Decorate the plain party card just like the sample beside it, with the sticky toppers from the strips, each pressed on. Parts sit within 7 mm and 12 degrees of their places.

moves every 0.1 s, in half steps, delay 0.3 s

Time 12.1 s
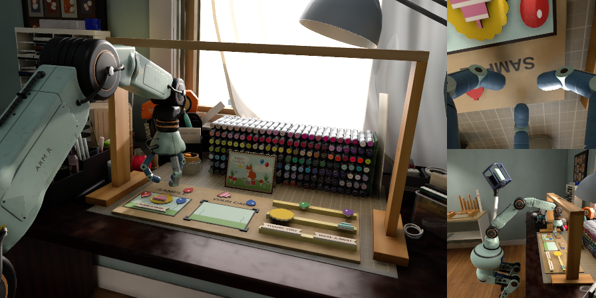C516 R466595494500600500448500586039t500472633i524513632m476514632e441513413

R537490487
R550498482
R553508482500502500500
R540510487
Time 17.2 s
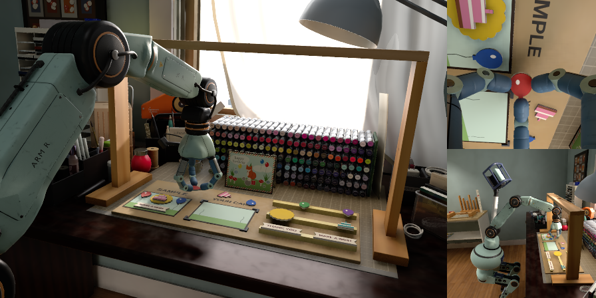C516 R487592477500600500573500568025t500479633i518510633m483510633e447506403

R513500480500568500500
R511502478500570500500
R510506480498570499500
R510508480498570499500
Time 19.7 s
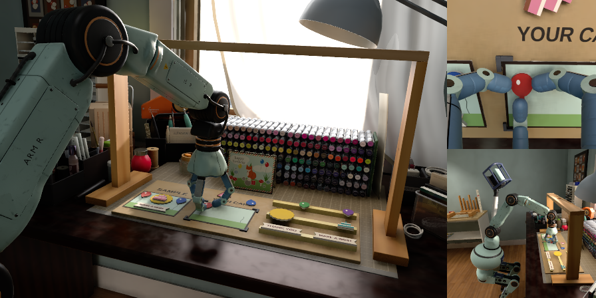C516 R494598463500600500567500426025t500479632i519510633m483508633e449502397

Rt500499500i501501500m499501500
Rt500497500i503502500m497502500
R502500501t500494500i505503500m495503500
R503492502500502500500t500494500i506503500m493505500
R509484504500508500500i504502500m495504500
R532476511500524500500t500498500
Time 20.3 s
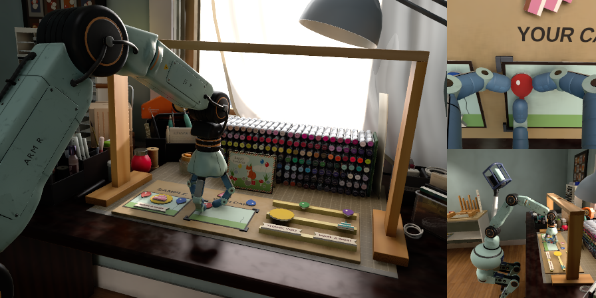C516 R494598463500600500567500426029t500477632i520511633m481509632e449502397

R557474517500542500500
R577482524500558500500m500501500
R584492527500566500500i500500499
R583504526500564500500
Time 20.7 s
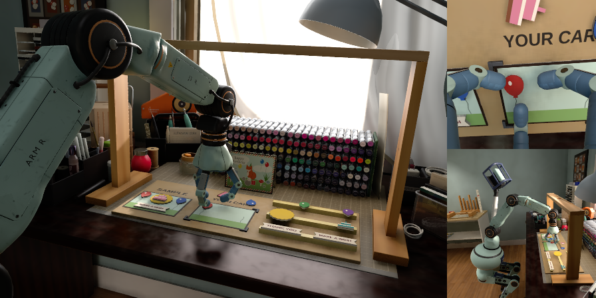C516 R499594465500600500557500418040t500472632i525514633m476513632e450503398

R573510522500556497500
R553512516500540497500
R532510511501524498500
R514506505501512498500
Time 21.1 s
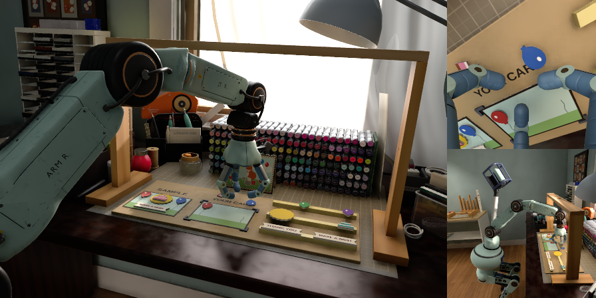C516 R517593470499600500514500401040t500472633i525514632m476514633e461514404

hold
R500500500500500500500
hold
hold
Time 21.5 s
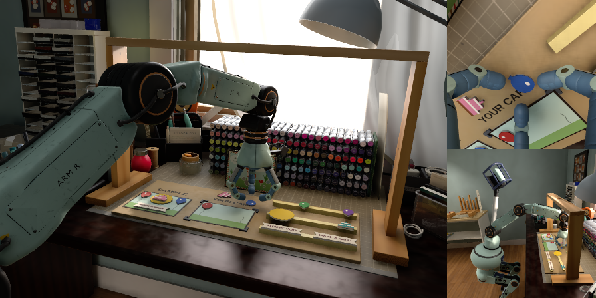C516 R523595472500600500497500400040t500472633i525514632m476514633e466522407

R500510500500504500500
R502518501500508500500
R502520501500506500500
R500516500
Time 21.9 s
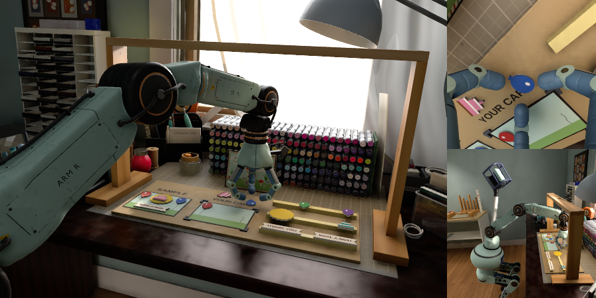C516 R523595472500600500496500400040t500472633i525514632m476514633e466522407

R499510502
hold
hold
hold
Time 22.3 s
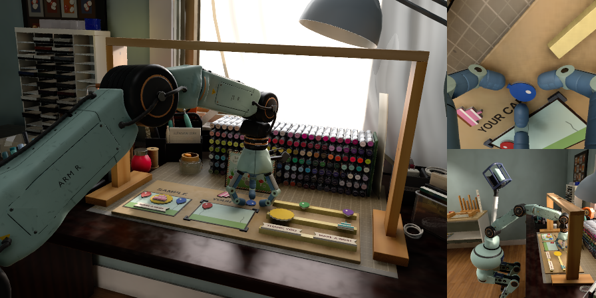C516 R523599472500600500493500400040t500472633i525514632m476514633e467523407

R500498500t500512500i490495500m510494500
R500496500
Rt500511500i490495500m510494500
Rt500498499i499499499m501499499
Rt500499497i496498496m504497496
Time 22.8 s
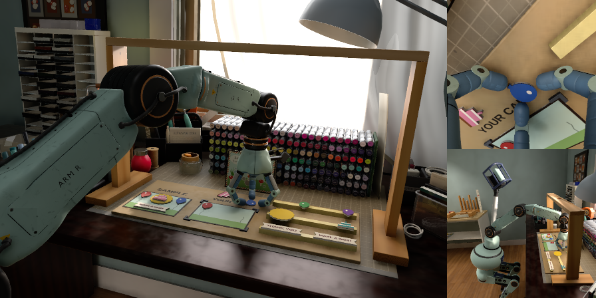C516 R523599473500600500493500400030t500478633i521512633m480512633e467523408

Rt500501496i494497494m506496494
Ri493497495m507496495
hold
Rt500503499
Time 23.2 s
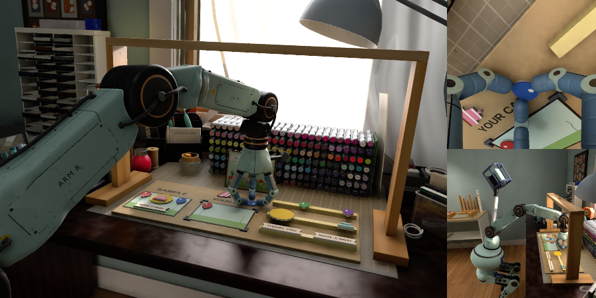C516 R523599472500600500493500400025t500480631i518510633m482510633e467523408

hold
R500498500
R500494500
R500488497500494500500
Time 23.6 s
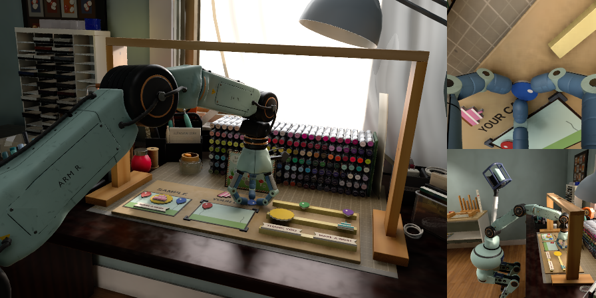C516 R523599473500600500493500400025t500480631i518510632m482509633e467523408

R499484494500478500500m508498496
R499484492500462500500i494497497
R497486490500446500500t500503498
R497488488500436500500
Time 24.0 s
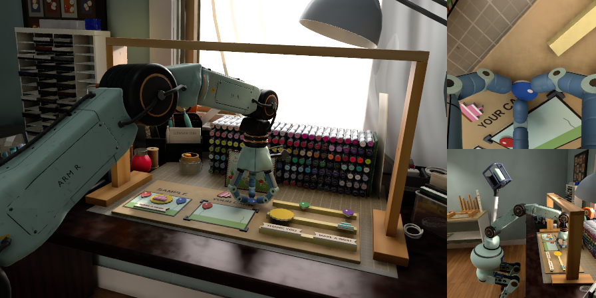C516 R523597472500600500497500400025t500480632i518510632m482509633e467522407

R498490486500432500500i493497496
R498490486499432502500m507497496
R495492486499432502500
R495496486500432500500
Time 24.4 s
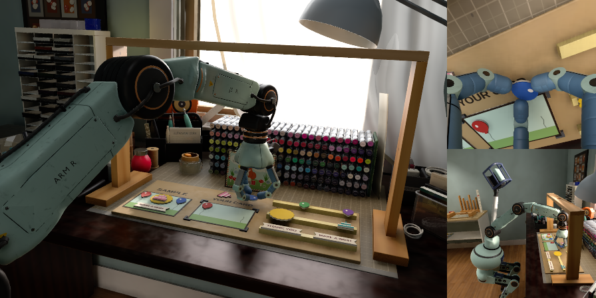C516 R522594470500600500539500408025t500480631i519509632m482510632e465519405

R497496488500432500500
R497498488499432502500
R497500488499432502500
R495500486500432500500
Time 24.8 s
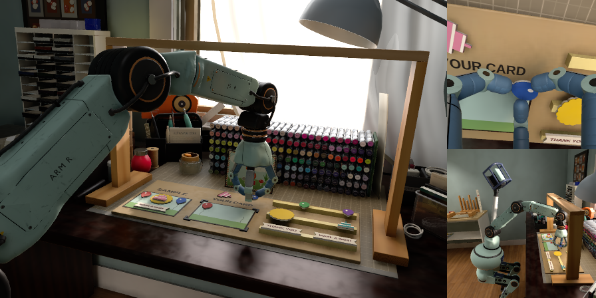C516 R521593467501600500579500439025t500480631i519509632m482510632e464516403

R496500485500432500500
R496500485499432502500
R497500488500432500500
R497500488500430500500
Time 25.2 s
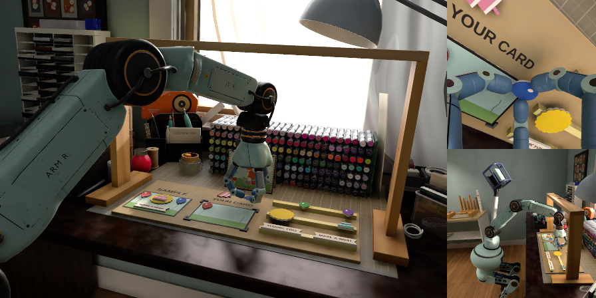C516 R520592464500600500599500487025t500480631i519509632m482510632e463513402

R496504485499432502500
R498508486499432502500
R497510488500430500500
R497510488500432500500
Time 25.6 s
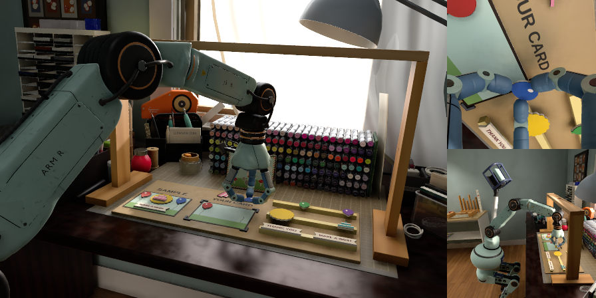C516 R520593461500600500592500538025t500480631i519509632m482510632e461511400

R497510488500434500500
R497510488500436500500
R497506490499450502500
R498504493500466500500
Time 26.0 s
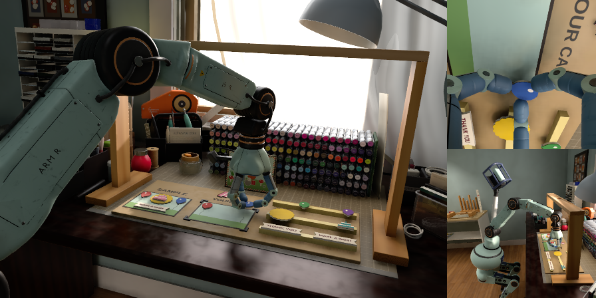C516 R519595458500600500561500579025t500480631i519509632m482510632e460509398

R500504497500484500500
hold
R500500500
hold
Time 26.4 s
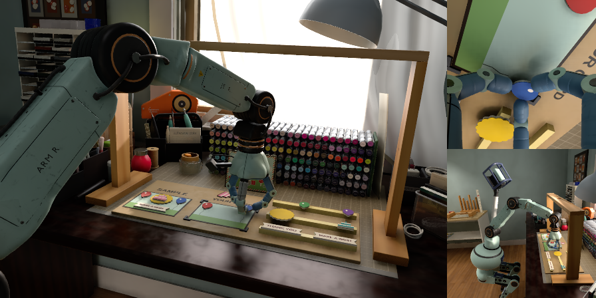C516 R518596456500600500532500595025t500480631i519509632m482510632e460508397

hold
R498504499
R495506496
R495508496
R497508498
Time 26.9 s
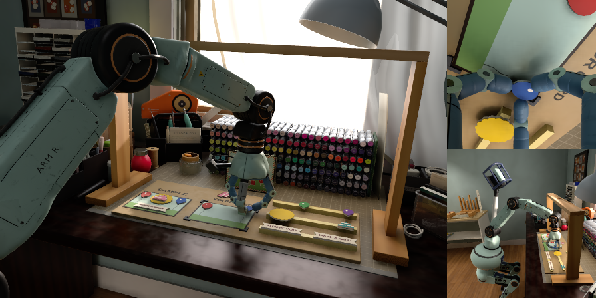C516 R518596456500600500532500595025t500480631i519509632m482510632e460508397

hold
hold
hold
R500502500t500502499i496499498m503499498
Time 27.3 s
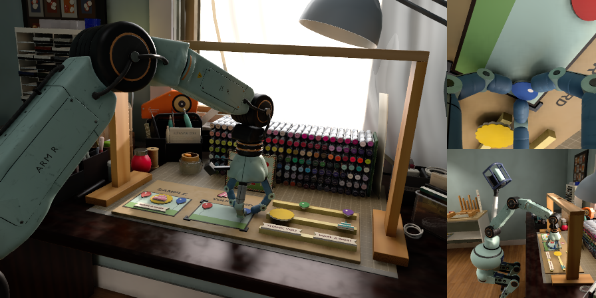C516 R518598455500600500532500595025t500480631i519509632m482510632e459507397

Rt500501500i499500500m501500500
Rt500498500i502501500m498501500
R500496500t500495500i504502500m496502500
R502492501i504502500m495503500
R505486496500498500500t500496501i503502500
R518476486500492500500
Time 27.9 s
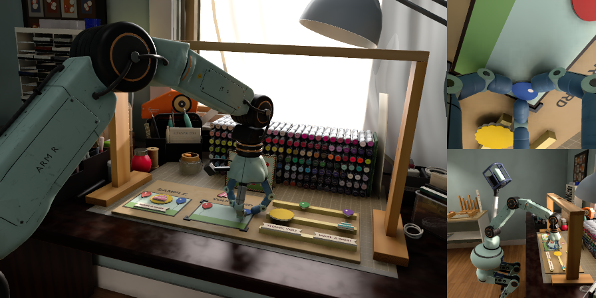C516 R518598455500600500532500595026t500480631i519510633m482510633e459508397

R533470472500486500500i501501500
R552474456500478500500i500501500
R566482447500472500500
R573490442500470500500
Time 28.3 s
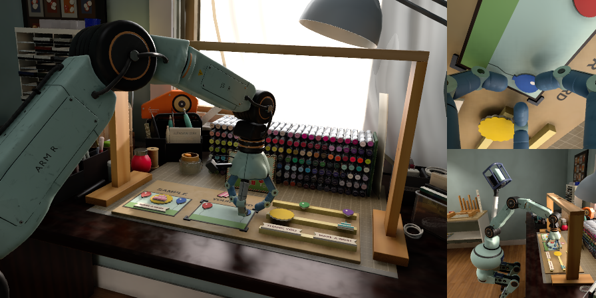C516 R519595454500600500529500596036t500474632i523512632m477512633e460507396

R574496440500470500500
R575500439498470499500
R573502442498470499500
R562504449500474500500
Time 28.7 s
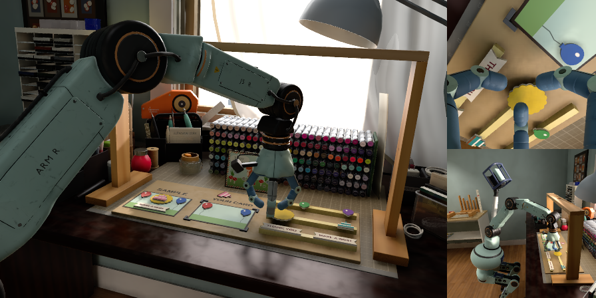C516 R533591443500600500510500599037t500474632i523513633m477513633e465508392

R551506458500478500500
R537506470498484499500
R523506482498492499500
R510502493
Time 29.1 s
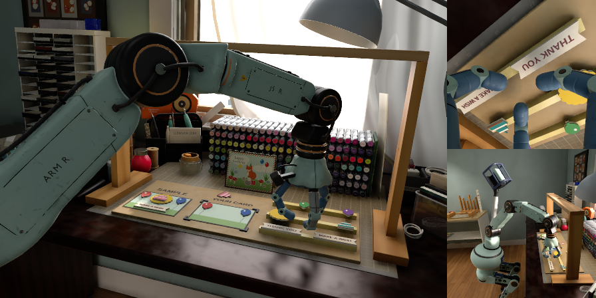C516 R548591431500600500489500599037t500474632i523513633m477513633e474512389

hold
R500500500
hold
R500502500
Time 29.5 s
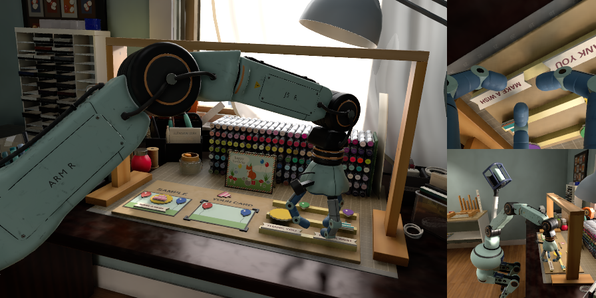C516 R554592426500600500481500598037t500474632i523513633m477513633e478514388

R500510500
R500518500
R499520502
R497518500
R500510500
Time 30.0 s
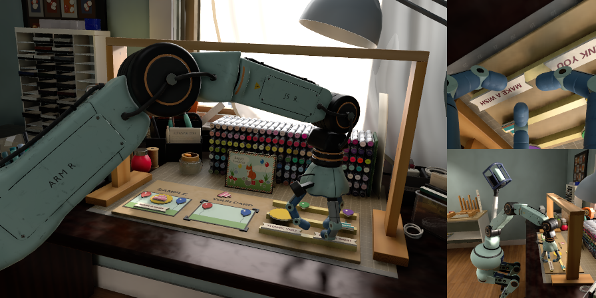C516 R554593426500600500481500598037t500474632i523513633m477513633e478515388

hold
hold
R500502500i501501501
Rt500506500i496498501m506497500
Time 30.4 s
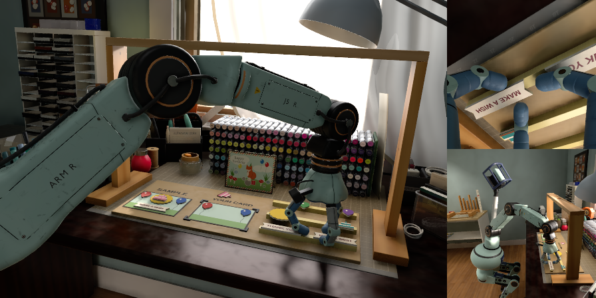C516 R554596426500600500481500598036t500474632i522513632m477513633e478515388

R500500500t500512500i490495501m511494500
R500498500t500511500i490494501m511494500
R500496500i493496500m504498499
Rt500498498i501500498m503498496
Rt500500496i500500496m505495494
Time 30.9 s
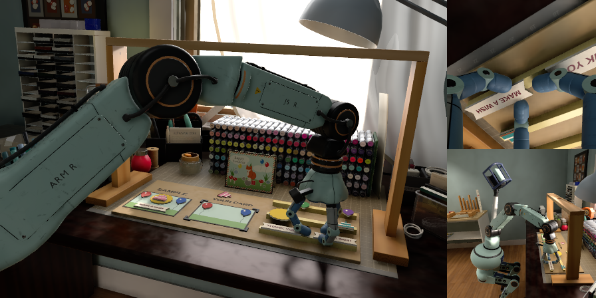C516 R554596426500600500481500598024t500481633i517510633m482510634e478515388

Rt500502496i498499496m506494494
Rt500504497m504495497
Rt500506498i497498499m504496499
Rt500505498i498499500m502496500
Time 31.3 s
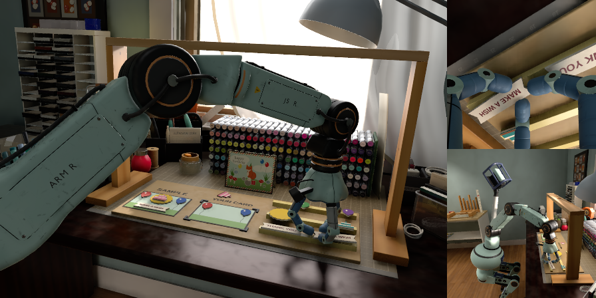C516 R554596426500600500481500598021t500480632i514508631m485510632e478515388

hold
Rt500505497i498498499
hold
hold
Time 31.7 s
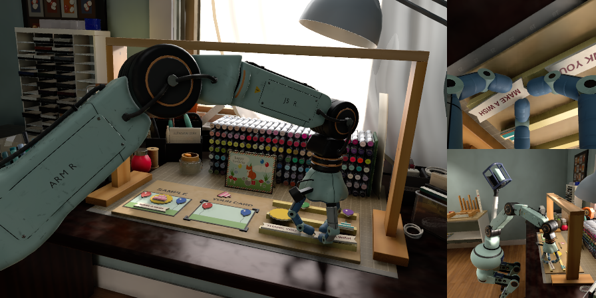C516 R554596426500600500481500598020t500480633i513508631m485510632e478515388

R497494500
R490486503
R469480512
R445478521
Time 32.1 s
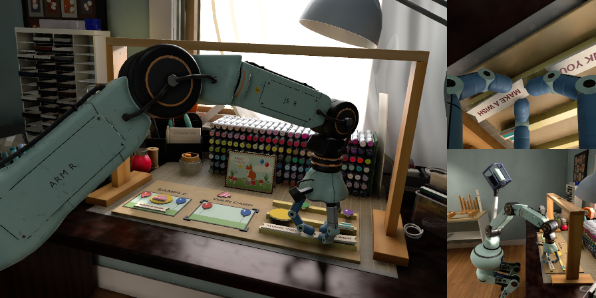C516 R554596426500600500481500598020t500480633i513507631m484510633e478515388

R421482529
R408490534
R401496536t500505496m503495497
R401500536t500506496i498498498m504494497
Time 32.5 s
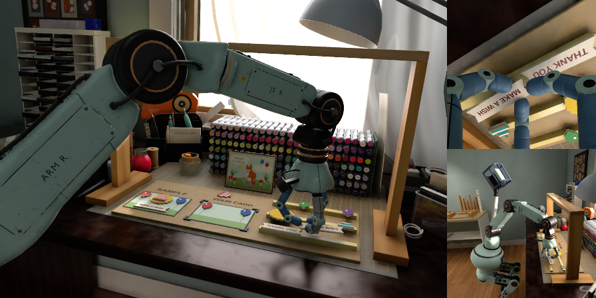C516 R545591429500600500481500598020t500480633i513507631m484510633e473510388

R400500538i497497498m504493497
R401500536t500507496
R404502536
R407504535t500506496i498499499m504494497
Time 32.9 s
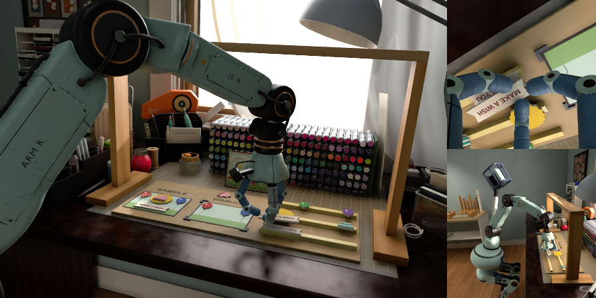C516 R523591437501600499481501598020t500480633i513507631m484510633e459501388

R419512529i498499498m505493496
R435518524502498501500i498499499m504494497
R455518517i499500499
R473514510t500505496m503495497
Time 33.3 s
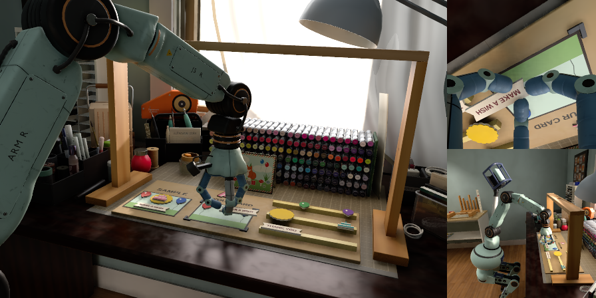C516 R503591445501600499481501598020t500480633i513506631m483509633e448496387

R486508505
hold
hold
hold
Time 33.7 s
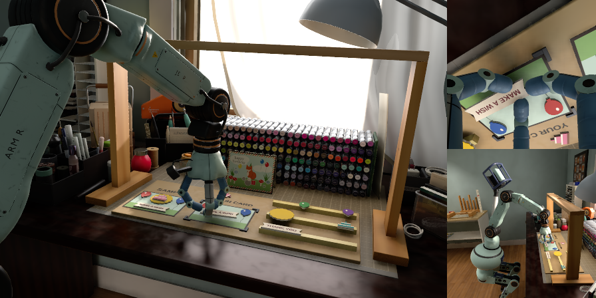C516 R494595448500600500480500598020t500480633i513506630m483509633e444495387

R500508497500504500500
R498514496500506500500
R498516496500504500500t500506496m504494497
R500514497500502500500
R500508500500502500500
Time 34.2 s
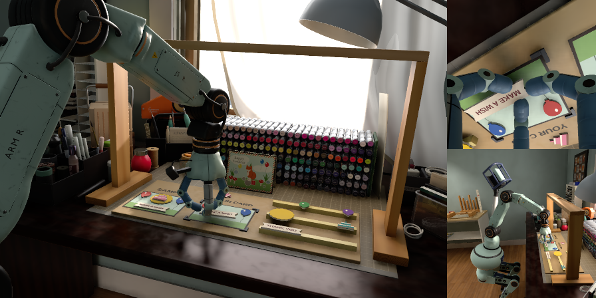C516 R493596448500600500481500598020t500480632i513506630m483509633e444495387

Rm505493497
Ri498499499
hold
Rt500505497i499499499m504495497
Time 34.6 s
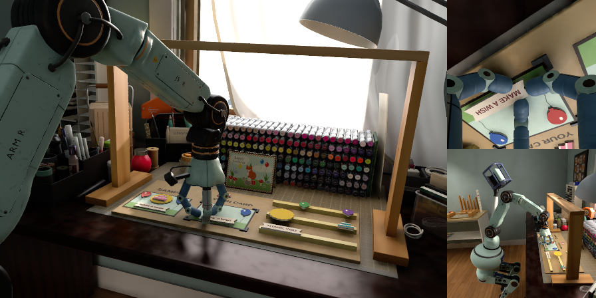C516 R493598448500600500484500599020t500480632i513506630m483509633e444495388

Rt500502499i499500500m501498499
R500502500t500499500i501501500m499501500
R500500500t500497500i503502500m497502500
R500498500t500494500i505503500m495503500
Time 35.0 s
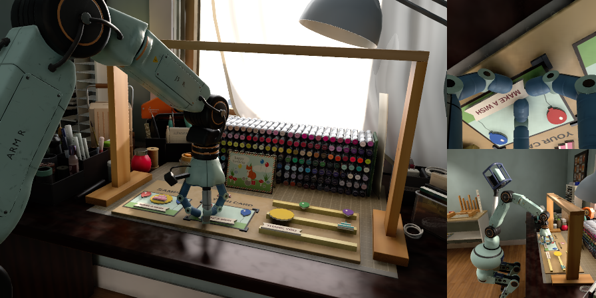C516 R493598448500600500484500599020t500480632i513506630m483509633e444495388

R501492498t500487502i516509506m485509504
R506484499500498500500t500485509i520512515m476514513
R520472500500492500500t500484512i517511513m477514513
R539464501499486502500i511507508m482511509
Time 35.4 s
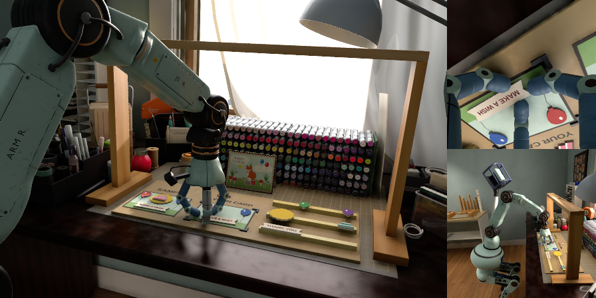C516 R493598448500600500484500599025t500477633i515508630m481511633e444495388

R562464504500478500500m496502502
R581472505500472500500t500496502m505497499
R591486505500468500500t500499500m508495498
R594496505500466500500m506496499
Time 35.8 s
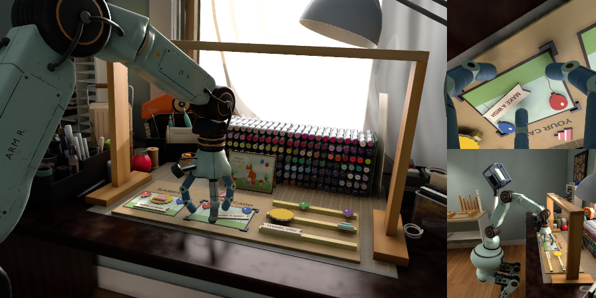C516 R498593448500600500478500598073t500459644i535520644m456526646e445495388

R595500503498466499500
R592502503500468497500
R582502503501472498500
R568500503500476500500
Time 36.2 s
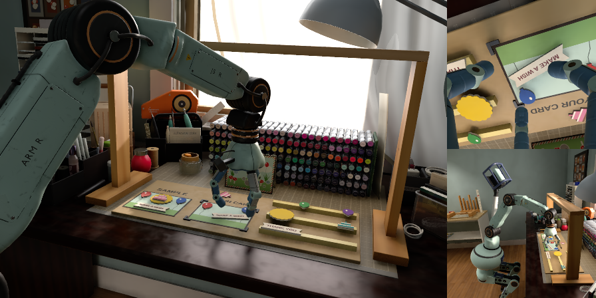C516 R517589449499600500456500590071t500457646i537521645m461522645e456502392

R546500502500484500500
R529500501501490498500
R512500501
hold
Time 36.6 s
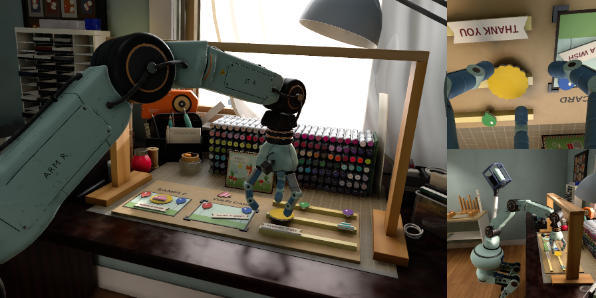C516 R535589450500600500437500578070t500457645i537521645m462521645e468512396

hold
hold
R499510502
R499522502
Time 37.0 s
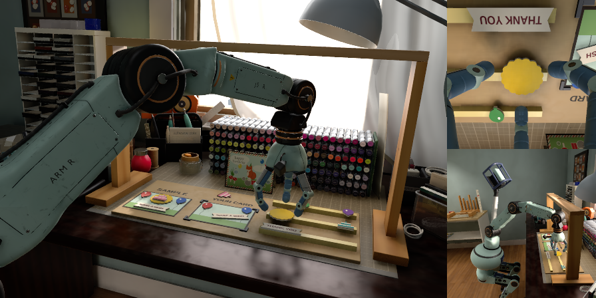C516 R539589450500600500434500575070t500457645i537521645m462521645e471515396

R499524502
R499518502
R500510500
hold
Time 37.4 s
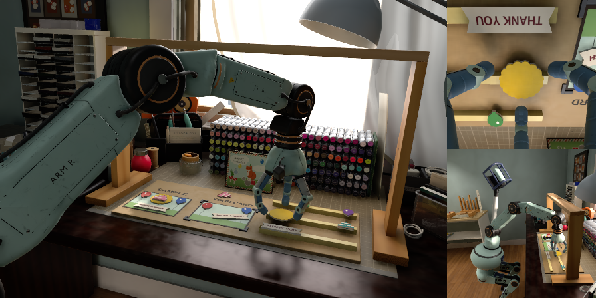C516 R538592450500600500434500575070t500457645i537521645m462521645e471515397

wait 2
Rt500504501i497499501m502499501
hold
Rt500504501m503499501
Rt500505501i497498501m503498501
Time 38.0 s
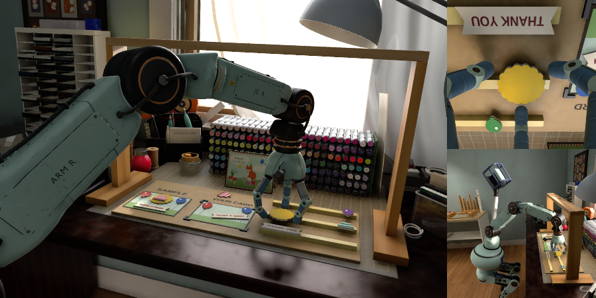C516 R538594450500600500434500575070t500457645i537521645m462521645e471516397

Rt500505500m504498500
Rt500504500i497498500m504498500
Ri496498500m504498500
Rt500503500m504498500
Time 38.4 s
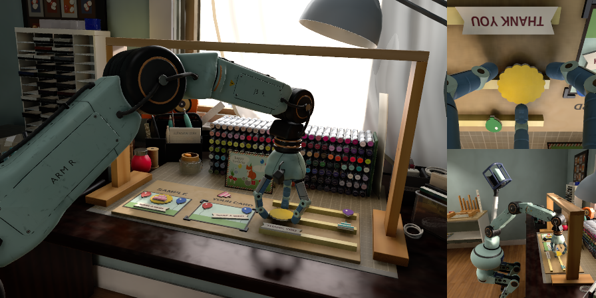C516 R538594450500600500434500575063t500462647i534520646m465520646e471516397

Rt500504500
Rm504497500
Rt500505499i498498500
Rt500505498i497498500m505496499
Ri496497500m506496499
R496496502i496497499
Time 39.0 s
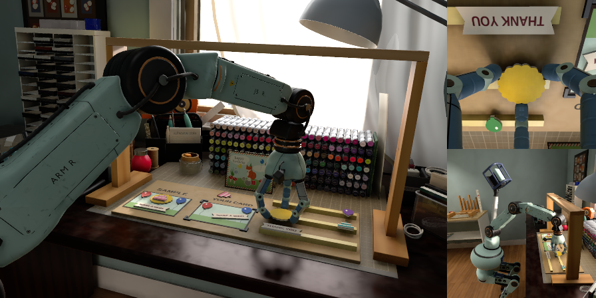C516 R538594450500600500434500575055t500466647i530517647m468518647e471516397

R488490503
R461486509
R435486514
R412490522
R402498525
